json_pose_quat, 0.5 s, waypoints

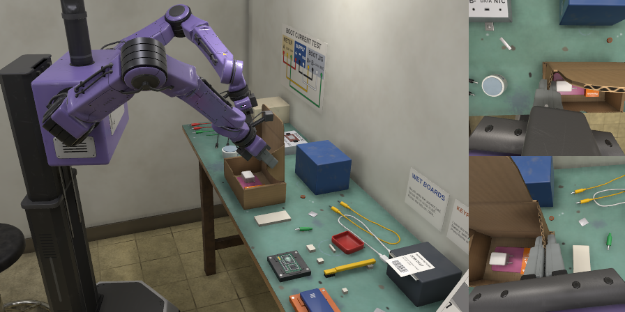R 582 -98 150, 59 30 -75, 44 -90 0, 6. L 536 105 166, 30 3 -95, 9 -100 -1, 2. Base. Camera 444 -1313 779, 2 89 -45, 100 -3 -1
{"right": {"position": [0.582, -0.098, 0.150], "rotation": [0.081, -0.911, -0.214, -0.344], "gripper": 0.006}, "left": {"position": [0.536, 0.105, 0.166], "rotation": [0.010, -0.988, -0.043, -0.151], "gripper": 0.002}, "base": [0.000, 0.000, 0.000]}

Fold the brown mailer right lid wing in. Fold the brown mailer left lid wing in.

{"right": {"position": [0.559, -0.095, 0.128], "rotation": [0.063, -0.855, -0.096, -0.506], "gripper": 0.004}, "left": {"position": [0.510, 0.089, 0.147], "rotation": [0.041, -0.938, -0.150, -0.310], "gripper": 0.004}}
